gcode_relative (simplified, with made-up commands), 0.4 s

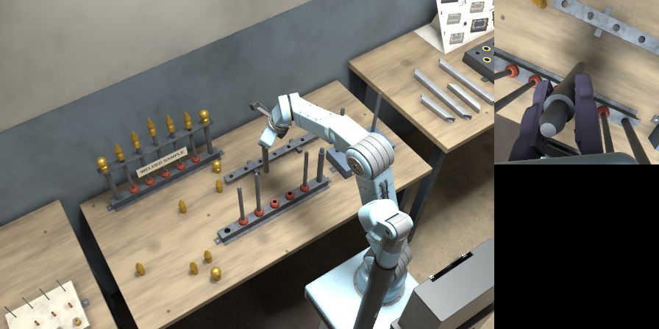R 575 111 281, 38 26 -88, 57 -82 0, 20. Base. Camera -380 672 1562, 55 -28 -79, -52 -85 -6

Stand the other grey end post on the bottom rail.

G91 G1 X-0.2 Y80.6 Z1.8 A0.1 B-0.1 C-4.1 S0.0
